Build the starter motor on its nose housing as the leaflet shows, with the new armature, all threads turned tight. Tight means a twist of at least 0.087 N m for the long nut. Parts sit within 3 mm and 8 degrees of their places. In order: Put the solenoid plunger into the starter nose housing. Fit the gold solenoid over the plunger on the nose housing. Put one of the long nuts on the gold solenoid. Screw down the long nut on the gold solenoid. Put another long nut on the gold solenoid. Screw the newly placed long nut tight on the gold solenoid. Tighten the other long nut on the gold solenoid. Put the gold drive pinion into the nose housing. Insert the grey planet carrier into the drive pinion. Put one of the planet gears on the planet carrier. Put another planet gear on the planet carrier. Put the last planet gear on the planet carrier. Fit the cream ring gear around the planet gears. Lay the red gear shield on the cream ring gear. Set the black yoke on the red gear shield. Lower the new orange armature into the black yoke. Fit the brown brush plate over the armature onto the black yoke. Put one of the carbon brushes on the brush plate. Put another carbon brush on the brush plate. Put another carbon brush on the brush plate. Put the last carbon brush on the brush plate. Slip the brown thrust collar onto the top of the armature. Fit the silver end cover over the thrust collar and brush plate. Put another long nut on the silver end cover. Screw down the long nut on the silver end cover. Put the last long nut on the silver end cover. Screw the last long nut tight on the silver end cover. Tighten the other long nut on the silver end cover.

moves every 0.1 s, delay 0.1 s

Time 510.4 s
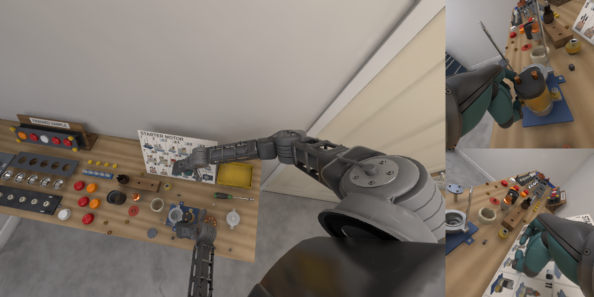C564 R450714314499600499400499503005t518532606i518562608m506543574r490540566e558631314 L456742255499599515599500511000t511462605i526445608m507456569r490458562e483650171

Lt496503500i503497500
Lt499503500i500496500
Lt505503500i496496500
Lt509503500i492496500
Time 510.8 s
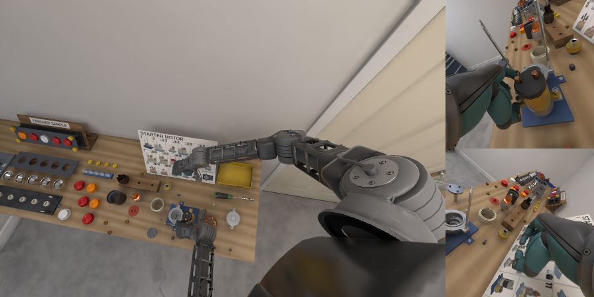C564 R450713314499600499400499503005t518532606i518562608m506543574r490540566e558631314 L456742255498599515599500511002t510465605i526441608m507456569r490458562e483650171

Lt509502500i492498500
Lt505499499i495501499
Lt502496498i499506498
Lt500492497i501510497
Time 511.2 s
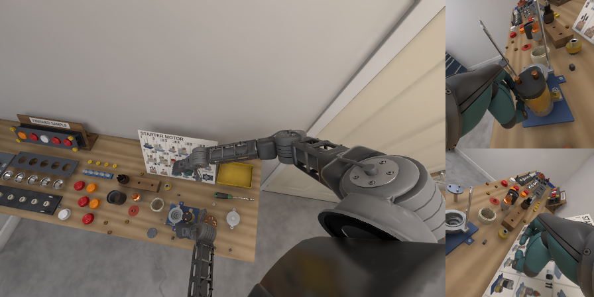C564 R450713314499600499400499503005t518532606i518562608m506543574r490540566e558631314 L456742255498599515599500511002t518465605i518441607m507456569r490458562e483650171

Lt499492498i502510497
hold
hold
Lt499492497
